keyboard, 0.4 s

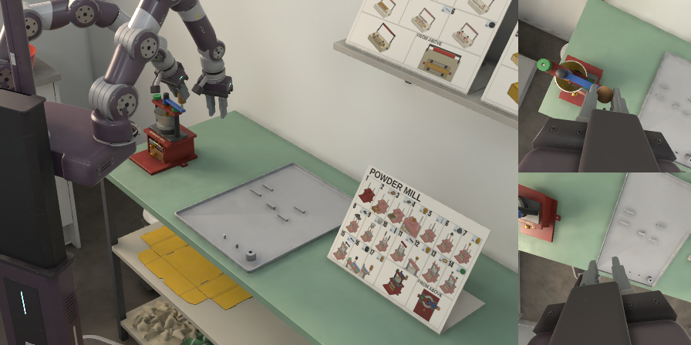R -123 1122 2188, 5 99 13, 93 0 -36, 28. L -252 1151 2375, 26 88 40, 80 4 -60, 27. Base. Camera 2276, 0 52 85, 100 0 0

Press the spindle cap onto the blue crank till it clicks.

L> a1 f10 w1 x27
